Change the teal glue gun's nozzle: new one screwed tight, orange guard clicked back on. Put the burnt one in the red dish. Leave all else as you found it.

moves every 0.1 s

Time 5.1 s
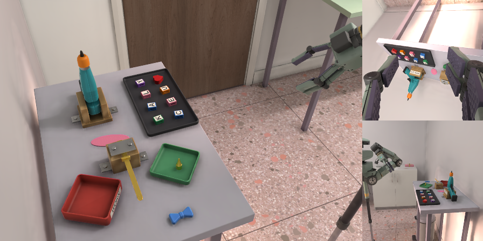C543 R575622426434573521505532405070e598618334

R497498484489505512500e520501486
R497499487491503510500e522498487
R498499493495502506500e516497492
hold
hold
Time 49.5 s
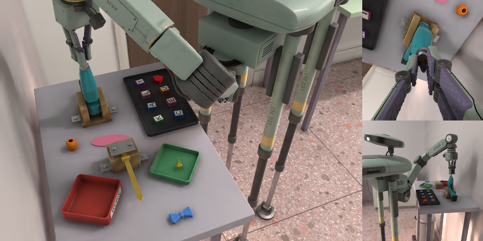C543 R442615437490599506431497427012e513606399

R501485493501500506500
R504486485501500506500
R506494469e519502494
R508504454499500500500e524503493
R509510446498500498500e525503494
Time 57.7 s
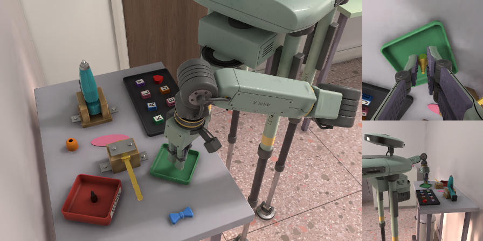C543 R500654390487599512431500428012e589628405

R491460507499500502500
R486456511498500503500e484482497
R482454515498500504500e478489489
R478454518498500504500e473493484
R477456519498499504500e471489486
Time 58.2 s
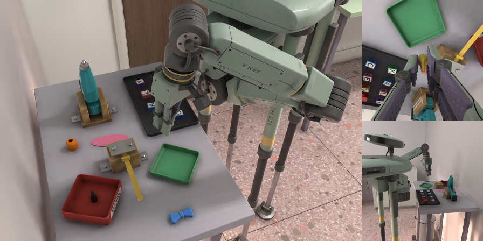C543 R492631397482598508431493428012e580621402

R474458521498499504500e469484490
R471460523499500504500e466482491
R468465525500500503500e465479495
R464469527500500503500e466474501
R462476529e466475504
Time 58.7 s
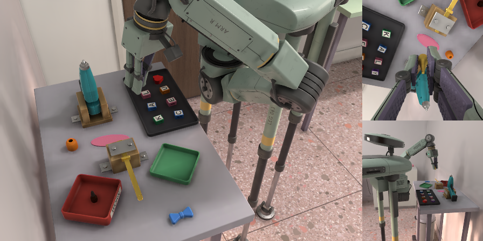C543 R476612410476597507432488428012e563610400

R460482531501500501500e458483498
R459490532502500500500e449494490
R457495533503500499500e442500487
R457498533503500499500e441502491
R458500532503500498500e442502496
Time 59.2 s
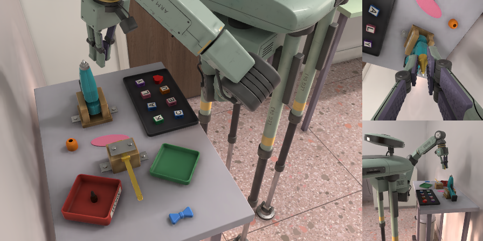C543 R454608428479597510432493427012e536605397

R461502529503501498500e447502500
R466504526502501497500e454502503
R479509516501500495500e468502504
R489512508500500494500e480502503
R496509502499500496500e491502501
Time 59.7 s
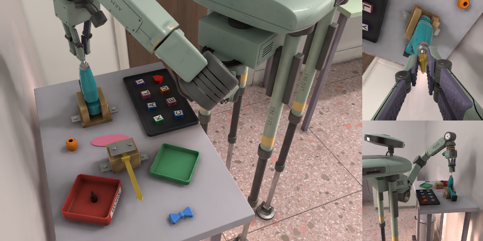C543 R442612437487598512431500428012e515606399

Re497500500
hold
hold
R501504499
R501508499
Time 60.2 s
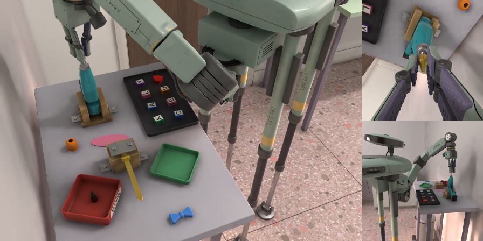C543 R442613437488599512431500428012e515607398

R500509500
R500507500
hold
hold
R500503499501508499500
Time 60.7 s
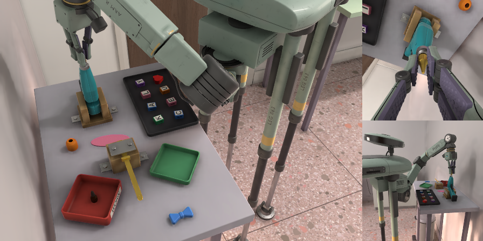C543 R442615437487599512430500428012e515608397

R500503499500516499500
R500503499500520500500e491506498
R500503499500521500500e496502500
R500503499500521500500e499497502
R500503499500521500500e501495503
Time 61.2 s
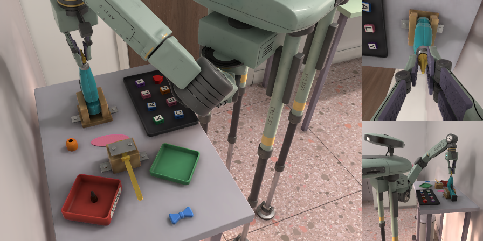C543 R442615437493598516410500457012e512609397

R500503499500520500500e501494504
R500503499499520500500e501495504
R500503500496519502500
R500503500492518505500
R501503501490518506500e503499500
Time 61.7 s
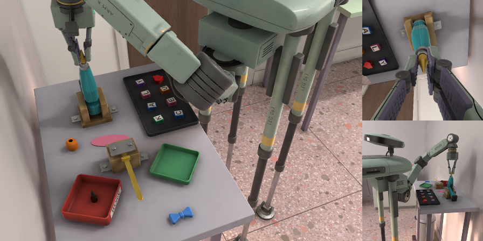C543 R442615437493599511401494490012e512607399

R501503500490521506500e504498500
R500503500492534505500e503500499
R500503499494549504500e502501498
R500503499494556504500e502502498
R500503499494559504500e502502498
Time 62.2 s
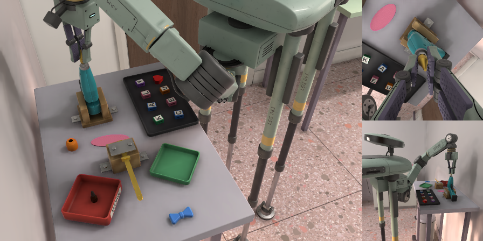C543 R442615437490599505421489560012e513606399

R500503499493558504500e501501499
R500502499494559503500e501501499
R499502499494558503500e501501499
R499502499494557503500e500501499
R499502500493557503500e500501499
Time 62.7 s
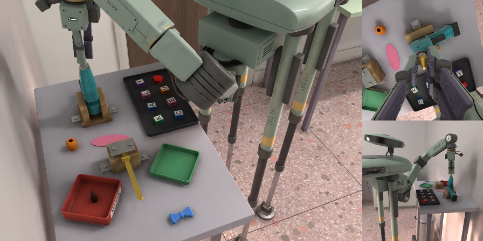C543 R442615437490599505513496599012e513606399

R500502500493558503500e500501499
R500502500494558503500e500501499
R499502500494559503500e500501499
R499501500494558503500e500500500
R500501500493558503500e501500500
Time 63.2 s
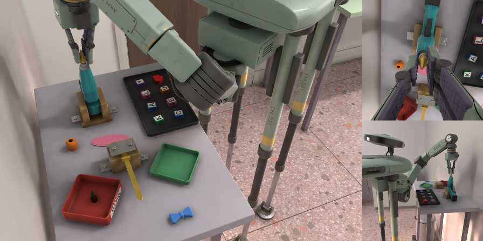C543 R442615437490599506592506540012e513607399

R500501500493558504500e501500500
R500501500493559504500e501500499
R500501500494559504500e501500499
R500501500494559504500e502500500
R500501500494558504500e502500500
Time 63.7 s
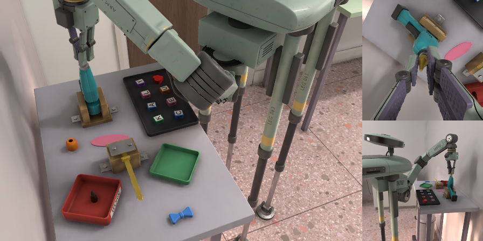C543 R442615437491599506579511440012e513607399

R500501500494558504500e502500499
R500501500494557504500e502500499
R500501500494558504500e502501499
R500501500494558504500e502501500
R500501500494553503500e501500500
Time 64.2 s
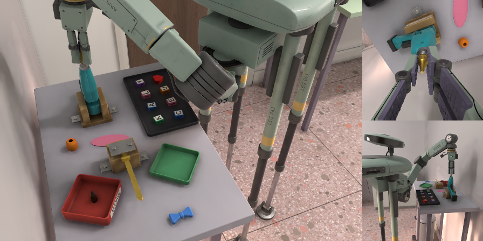C543 R442615437490599506488505401012e513606399

R500501500496535502500
R500501500498513501500
hold
Re503498501
hold
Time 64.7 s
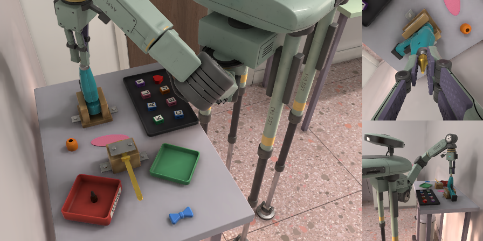C543 R442615437490599505467502406012e513607399

hold
R500501500500499500510
R500501500500499500509
hold
hold
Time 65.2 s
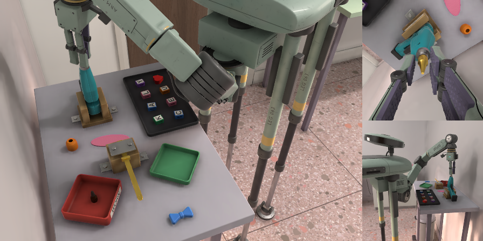C543 R442616437490599505468502405021e513607399

R500499500500496500500
R500499500502477499500e500500500
R500500500505456498500e499501499
R499501500506446497500e500501499
R499500500506443497500e500500500
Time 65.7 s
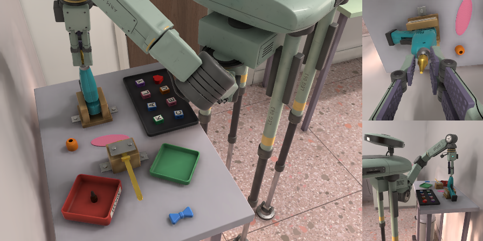C543 R442616437490599506530508405021e513606399

R500500500506442497500e500500500
R500500500506443497500e501500500
R500500499506442497500e501500500
R500500499506442497500e500500500
R500500500506443498500e500501499
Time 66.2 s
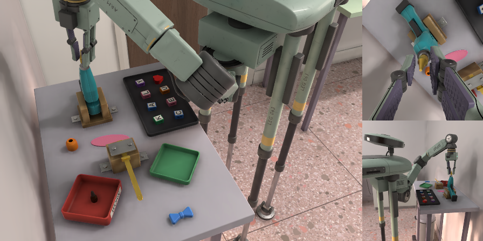C543 R442615437490599506597511478021e513606399

R500500500506442498500e500501499
R500500500506442497500e500500500
R500500499506443497500e500499500
R500500500506442497500e500500500
R500500500506441497500e500500500
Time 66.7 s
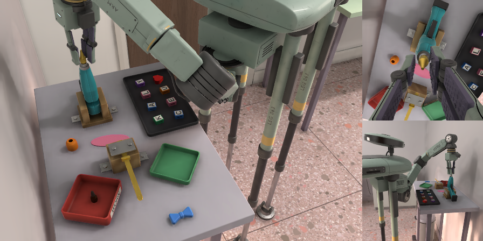C543 R442615437489599505568504573021e514606399

R500500500506442497500e500500500
R500500500506443497500e500500500
R501501500506443497500e500501500
R501500500506443497500e500501500
R500500500506442497500e500500500
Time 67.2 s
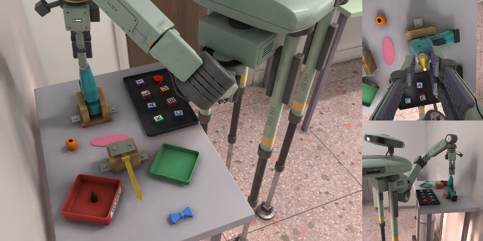C543 R442615437490599505472492596021e513606399

R500500500506441497500e500500500
R500501500506442497500e500501499
R500500500506443498500e500501499
R500500500506442497500e500500500
R501500501506442497500e500500500
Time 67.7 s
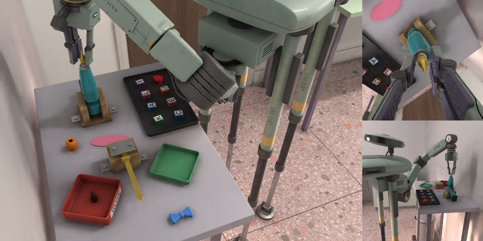C543 R442616437490599505403489524021e513606399

R501500501506442497500e500500500
R500500500506441497500e500500500
R499500500506443497500e499500500
R499500500505447497479e499500500
R500500500504466498500
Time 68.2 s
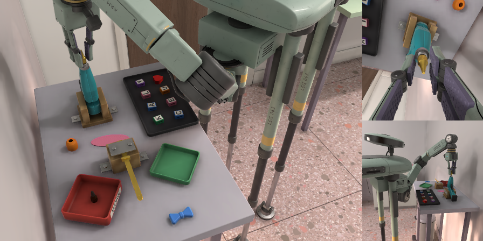C543 R442616437490599505427496431019e513606399

R500500500501490499500
R500500500498521501500e499501500
R500500499495544502500e499502499
R500500500494556503500e501501499
R500500500494558504500e502500499
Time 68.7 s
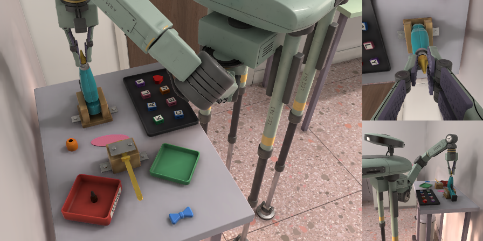C543 R442616437491599505402492482012e513606399

R500500499494558504500e502500500
R500500499494558504500e502501499
R500500499494557504500e502501499
R500500499494557504500e502500499
R500500499494557504500e502501499
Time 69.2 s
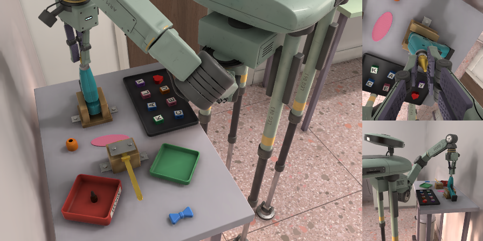C543 R442616437491599505436491576012e513606399

R500500500494557504500e501501499
R500500500494558504500e501502499
R500500500495557503500e501501499
R500500499495557503500e500501499
R500500500494557503500e500501499
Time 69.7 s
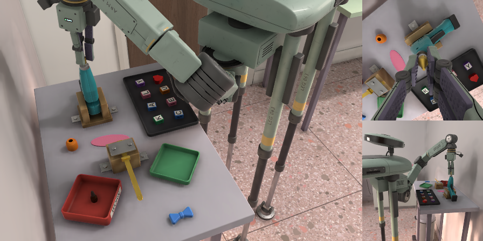C543 R442616437490599506533498594012e513607399

R500500500493558504500e500500500
R500500500493558504500e501500500
R500500500494558503500e501500500
R500500500494557503500e501499500
R500500500493558504500e501500499
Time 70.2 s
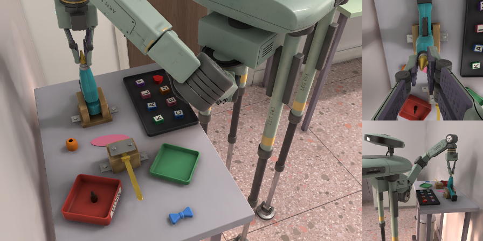C543 R442616437491599506598508518012e513607399

R500500500493558505500e502500499
R500500500494557504500e502501499
R500500500494557504500e502500500
R500500500494558504500e502500500
R500500500494556504500e502500499
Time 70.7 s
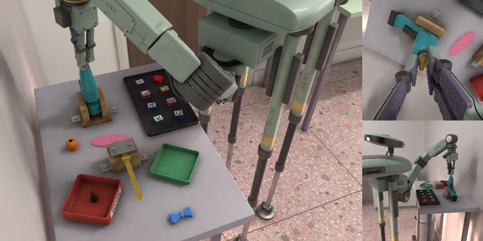C543 R442616437491599505565510425012e513607399

R500500500494558504500e502500499
R500501500495558504500e502501499
R500501500495557503500e501500500
R500501500494555503500e501500500
R500500500496535502500
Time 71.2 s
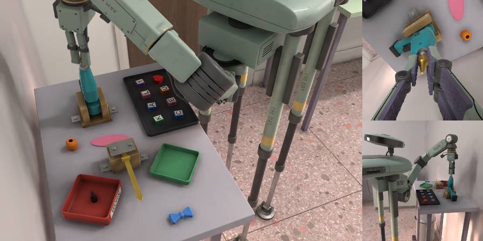C543 R442616437491599506472503404012e513607399

hold
R500500500499502501500
hold
hold
R500500500500500500510
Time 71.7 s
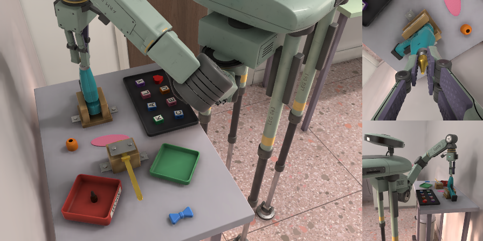C543 R442616437491599506468502405012e512607399

R500500500500500500509
hold
hold
R500500500500496500500
R500500500502477499500e505496501
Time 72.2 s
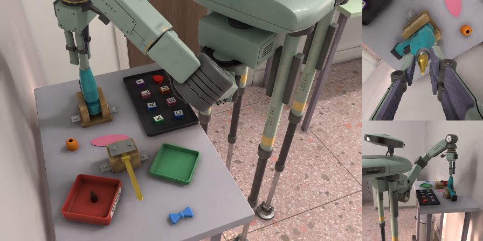C543 R442616437491599505472503404021e512607399

R500500500504456498500e504497501
R500500500506444498500e502499500
R499500500506442498500e501501500
R499500499506443497500e500500500
R500500500506442497500e500500500
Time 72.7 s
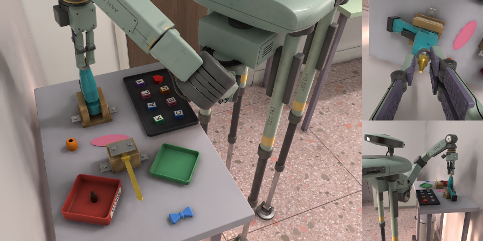C543 R442616437490599505566511425021e514606399

R500500500506443497500e500501499
R500500500506443497500e500501499
R500500499506442497500e500500500
R500500499506442498500e501500500
R500500499506442498500e501500500
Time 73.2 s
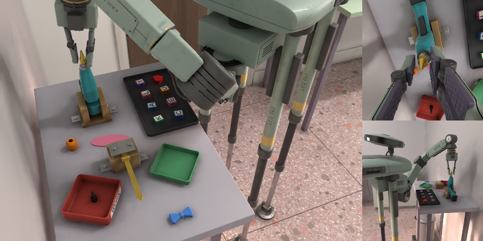C543 R442616437489599505598510519021e514606399

R500500500506442497500e500500500
R500500500506442497500e499500500
R500500500506442497500e499500500
R500500500506443497500e500501500
R500500500506442497500e500500500
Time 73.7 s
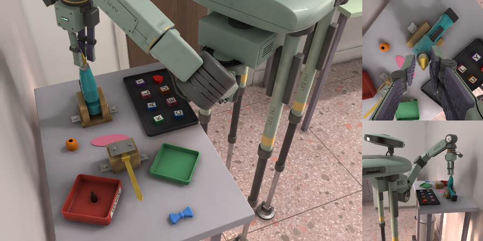C543 R442616437490599505533499594021e514606399

R501500500506442497500e500500500
R501500500506441497500e500500500
R501500500506443497500e499501500
R500500500506443497500e499500500
R500500500506443498500e499500500
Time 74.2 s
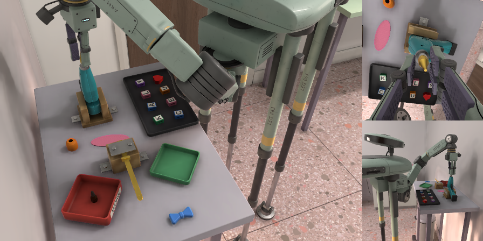C543 R442616437490599505436490576021e514606399

R500500500506442498500e500500500
R500500500506442497500e499500500
R500500501506442497500e499499500
R500500501506442497500e499500500
R500500500506442497500e499500500
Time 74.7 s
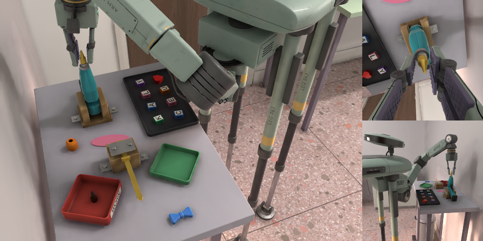C543 R442616437490599505402491481021e514606399

R500500500506441497500e499500500
R500500501506447497479e500500500
R500500501504465498500e500500500
R500500500501490499500
R500500499497521501500e499501500
